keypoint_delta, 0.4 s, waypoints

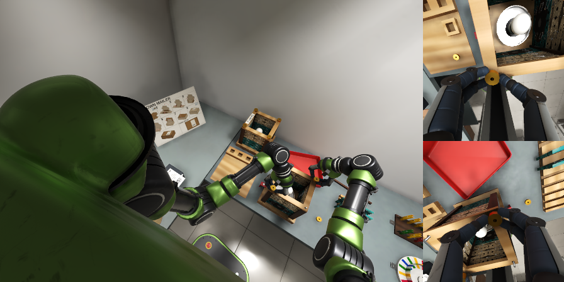R 501 777 327, 0 100 0, 66 0 -75, 15, tips 0 -16 144, 12 16 146, -12 16 146. L 287 777 280, 0 100 -1, 66 0 -75, 15, tips 0 16 144, 12 -16 146, -12 -15 146. Base. Camera 993, 0 82 58, 100 0 0

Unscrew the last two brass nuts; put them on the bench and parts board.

R500494500504499480494499517t500515493i500487495m500487495 L500495501495500517505500482t500483493i500514495m500512495 B500500500
